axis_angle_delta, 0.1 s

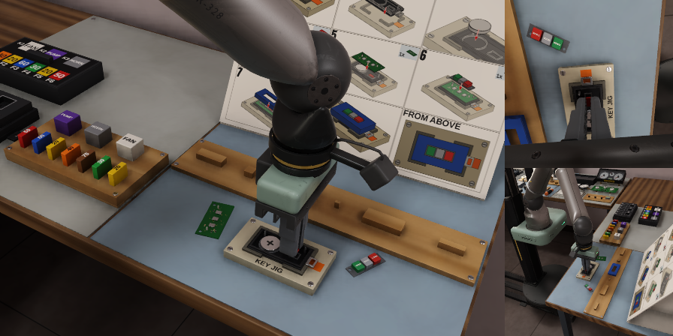R 482 -272 36, 0 0 -100, -100 0 0, 5. Camera 36 -449 510, 70 37 -61, 49 -87 3

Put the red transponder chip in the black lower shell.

position: 0.0 0.0 -0.4; gripper: 0.0
